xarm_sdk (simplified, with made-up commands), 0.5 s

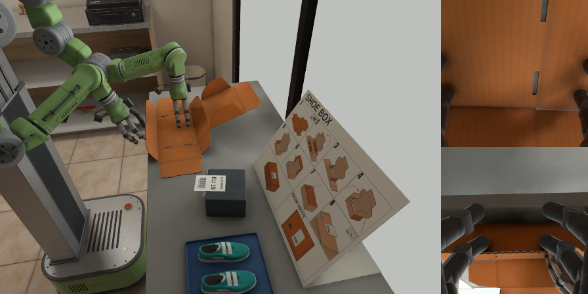R 327 -60 51, 42 1 -91, -1 100 0, 54, tips 19 -35 146, 18 34 146, -18 34 147, -18 -35 146. L 487 87 15, 1 0 -100, -2 100 0, 126, tips 18 73 146, 18 -72 146, -18 -72 147, -18 73 146. Base. Camera 483 -938 658, 12 77 -63, 98 -18 -2
right.set_servo_cartesian([327.4, -60.2, 51.3, 179.8, 25.0, -179.4])
right.set_gripper_position(361)
right.move_thumb(18.7, -35.2, 146.2)
right.move_index(18.4, 34.4, 146.3)
right.move_middle(-18.4, 34.1, 146.5)
right.move_ring(-18.4, -35.4, 146.3)
left.set_servo_cartesian([487.4, 86.6, 14.8, -179.9, 0.6, -178.9])
left.set_gripper_position(850)
left.move_thumb(18.4, 72.9, 146.1)
left.move_index(18.4, -72.2, 146.4)
left.move_middle(-18.4, -72.1, 146.6)
left.move_ring(-18.4, 72.6, 146.2)
base.move(0.0, 0.0, 0.0)

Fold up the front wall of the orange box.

right.set_servo_cartesian([389.2, -58.5, 50.3, 180.2, 15.9, -179.6])
right.set_gripper_position(362)
right.move_thumb(18.7, -35.3, 146.2)
right.move_index(18.4, 34.6, 146.2)
right.move_middle(-18.4, 35.9, 147.0)
right.move_ring(-18.4, -34.5, 147.3)
left.set_servo_cartesian([484.1, 87.3, 2.3, -180.0, 0.4, -179.4])
left.set_gripper_position(768)
left.move_thumb(17.4, 69.4, 148.1)
left.move_index(18.4, -71.0, 146.8)
left.move_middle(-18.4, -72.4, 146.6)
left.move_ring(-18.4, 69.6, 148.2)
base.move(0.1, 0.1, 0.0)
